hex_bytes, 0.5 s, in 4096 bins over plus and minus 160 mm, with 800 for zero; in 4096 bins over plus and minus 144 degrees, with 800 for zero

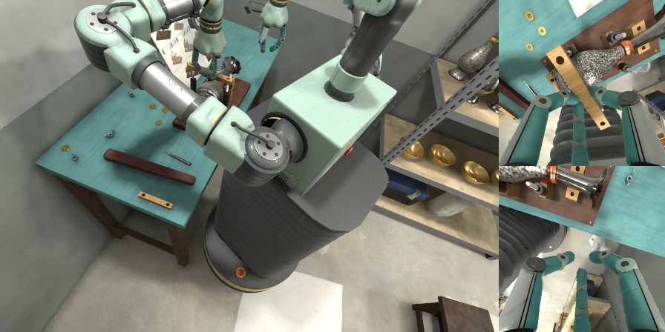R 156 492 862, 0 100 0, 53 0 85, 27, tips 0 -22 147, 18 11 147, -18 10 147. L -38 509 680, 2 100 5, 33 -5 94, 12, tips 0 21 146, 6 -9 142, -5 -9 142. Base. Camera 1522, 15 83 54, 98 -18 0

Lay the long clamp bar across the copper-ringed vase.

8017FE800800800800D0380080080080080080080080080080682081A800800800FFF800800800800800800800800800800800800
